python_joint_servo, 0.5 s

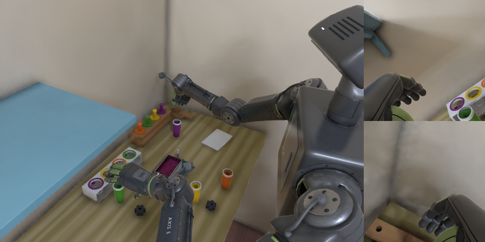R joints 46 26 11 47 -23 -73 82, 576 -599 68, 27 -4 -96, -14 -99 0, 36, tips 16 21 125, 21 72 126, 4 72 125, -13 73 122, -28 75 110. L joints 55 40 -79 120 -5 -65 77, 518 59 173, 51 -14 -85, -82 21 -53, 82, tips 15 2 125, 21 -95 126, 4 -96 126, -13 -96 122, -27 -94 107. Torso joints 426. Base. Camera 217 567 817, 22 -79 -58, -95 -30 5
right.servo_j([0.795, 0.445, 0.189, 0.817, -0.398, -1.280, 1.423])
right.gripper.move(0.036)
right.move_thumb(0.016, 0.021, 0.125)
right.move_index(0.021, 0.072, 0.126)
right.move_middle(0.004, 0.072, 0.125)
right.move_ring(-0.013, 0.073, 0.122)
right.move_little(-0.028, 0.075, 0.110)
left.servo_j([0.958, 0.693, -1.378, 2.096, -0.080, -1.135, 1.346])
left.gripper.move(0.082)
left.move_thumb(0.015, 0.002, 0.125)
left.move_index(0.021, -0.095, 0.126)
left.move_middle(0.004, -0.096, 0.126)
left.move_ring(-0.013, -0.096, 0.122)
left.move_little(-0.027, -0.094, 0.107)
torso.move(0.426)
base.move(0.000, 0.000, 0.000)

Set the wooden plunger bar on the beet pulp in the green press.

right.servo_j([0.805, 0.442, 0.180, 0.721, -0.414, -1.200, 1.466])
right.gripper.move(0.035)
right.move_thumb(0.015, 0.021, 0.125)
right.move_middle(0.004, 0.072, 0.126)
right.move_ring(-0.013, 0.072, 0.122)
left.move_thumb(0.015, 0.003, 0.125)
left.move_ring(-0.013, -0.097, 0.121)
left.move_little(-0.028, -0.097, 0.106)
